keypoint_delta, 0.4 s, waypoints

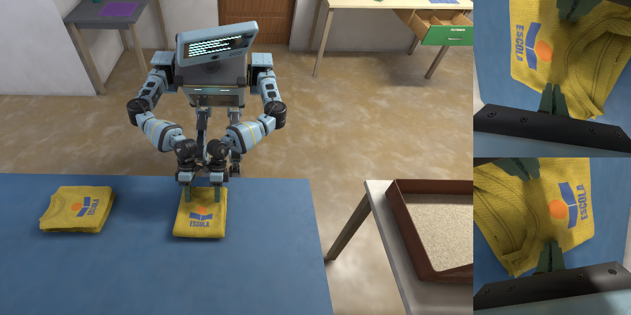R -194 960 606, -1 82 -57, -2 -57 -82, 3. L -75 962 606, -2 82 -57, 3 57 82, 4. Base. Camera 1000, 0 76 65, 100 0 0

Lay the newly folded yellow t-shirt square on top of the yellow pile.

R501515500499501502499496495 L499514501500502502500497495 B500500500
